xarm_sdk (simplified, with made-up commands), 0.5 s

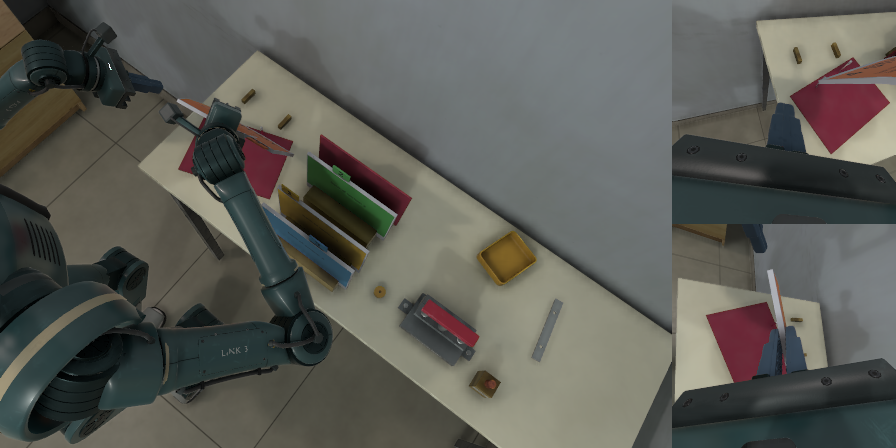R 468 -44 988, 47 59 -66, 78 6 62, 7. L 481 139 923, 62 -33 -71, -47 -89 1, 0. Base. Camera 184 -458 1755, 30 14 -94, 57 -82 6
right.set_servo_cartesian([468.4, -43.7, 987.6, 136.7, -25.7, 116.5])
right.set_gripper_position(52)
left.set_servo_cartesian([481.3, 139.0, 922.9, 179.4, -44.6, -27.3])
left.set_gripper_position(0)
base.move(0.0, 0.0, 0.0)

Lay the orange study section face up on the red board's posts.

right.set_servo_cartesian([456.0, -41.6, 961.4, 116.4, -15.8, 127.8])
right.set_gripper_position(1)
left.set_servo_cartesian([481.4, 139.2, 922.8, 179.4, -44.6, -27.3])
left.set_gripper_position(4)
base.move(0.0, -0.1, 0.0)
